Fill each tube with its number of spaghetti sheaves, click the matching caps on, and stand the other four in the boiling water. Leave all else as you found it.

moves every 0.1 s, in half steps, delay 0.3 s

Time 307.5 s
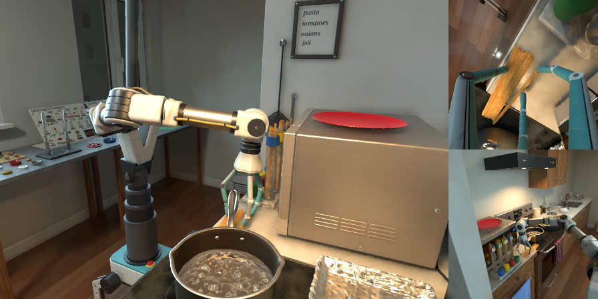C516 R516610444491599494593506463074t500456700i538522699m462522699e433527446

hold
hold
hold
hold
R503500503501502498500t500506488i495497488m506497485
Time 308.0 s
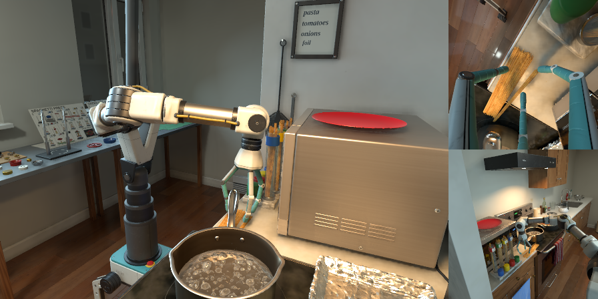C516 R516607445491599493593506463074t500456700i538522699m462522699e433526446

R506504502501502496500t500511473i490494473m511494470
R508508500502504494500t500512472i490494472m510494473
R510512501502504494500t500511483i492495483m508495486
R510512501504504495500t500511494i492496494m508495496
R511514504504504495500t500507499m505497499
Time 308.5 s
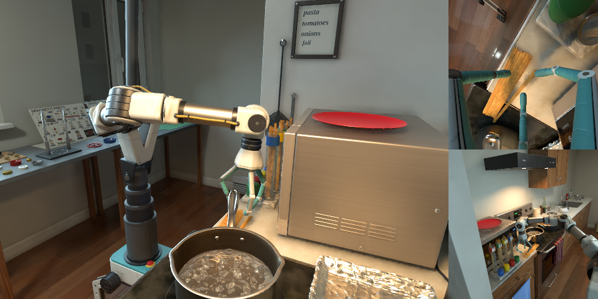C516 R517608445492600494592505462048t500469673i526515674m475515671e433527446

R510516501504504495500t500505500i495497500m504498500
R510518503502504494500t500503498i496497498m504498498
R508516502501504496500t500502500i498499500m502499500
R510516503501504496500
R510514501504504495500
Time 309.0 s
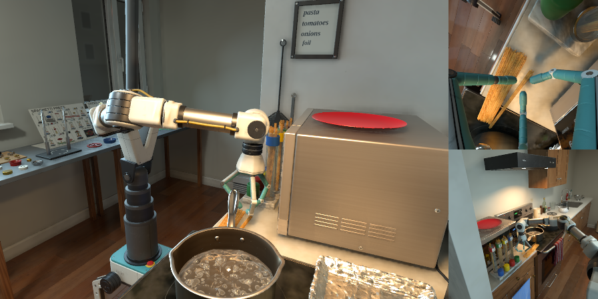C516 R519611445496600497591503459026t500481667i517509667m483510667e433529445

R510516501504504495500
R510514501504506495500
R510514501502506494500
R508514502501504496500
R503516503
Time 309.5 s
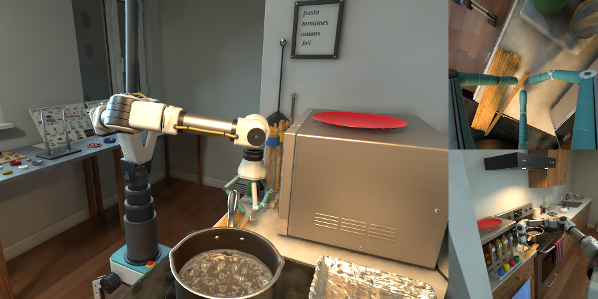C516 R522615445499600499590501456025t500481668i516510668m484509668e434532445

R499514504
R499512504
R499508504
hold
hold
